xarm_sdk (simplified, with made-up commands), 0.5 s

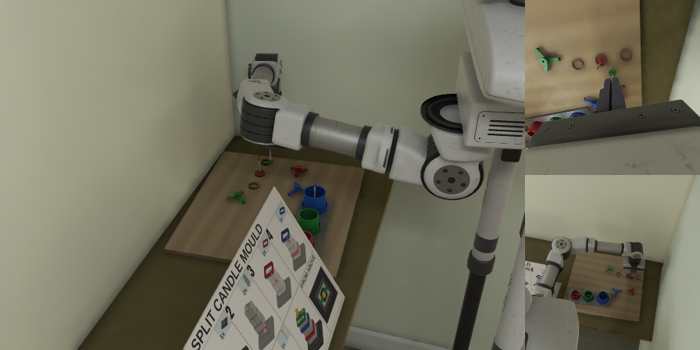R 649 -419 100, 0 -1 -100, -7 -100 1, 1. Base. Camera 393 994 988, 16 -81 -57, -98 -17 -4
arm.set_servo_cartesian([649.2, -419.4, 100.0, 179.5, -0.3, -4.0])
arm.set_gripper_position(11)
base.move(0.0, 0.0, 0.0)

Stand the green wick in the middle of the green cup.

arm.set_servo_cartesian([589.9, -310.0, 126.7, 180.0, 0.0, -4.0])
arm.set_gripper_position(3)
base.move(-0.2, 0.1, 0.0)
